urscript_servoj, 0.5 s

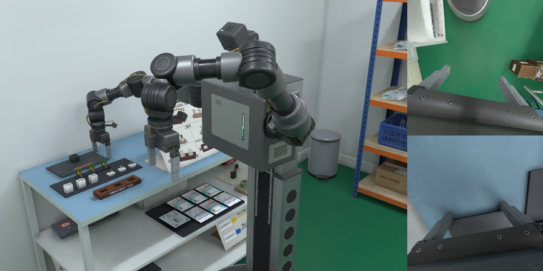R joints 83 80 -108 56 -70 12 58, 328 -770 817, -2 0 -100, -17 98 0, 110. L joints 137 17 -126 87 -74 46 153, 543 203 1172, 0 0 -100, 0 100 0, 110. Torso joints 711. Base. Camera 1085 1130 1703, -55 -75 -38, -80 60 -2
servoj([1.4553, 1.4027, -1.8864, 0.9775, -1.2212, 0.2050, 1.0113]) # right
rq_move(0) # right
servoj([2.3979, 0.2909, -2.1974, 1.5245, -1.2909, 0.7966, 2.6625]) # left
rq_move(0) # left
set_torso([0.711])
set_base([0.000, 0.000, 0.0000])

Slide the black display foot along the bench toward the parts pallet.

servoj([1.4584, 1.3732, -1.8930, 0.9605, -1.1999, 0.2235, 1.0069]) # right
servoj([2.3918, 0.2871, -2.2026, 1.5141, -1.2892, 0.7979, 2.6557]) # left
set_base([0.000, 0.000, 0.0004])
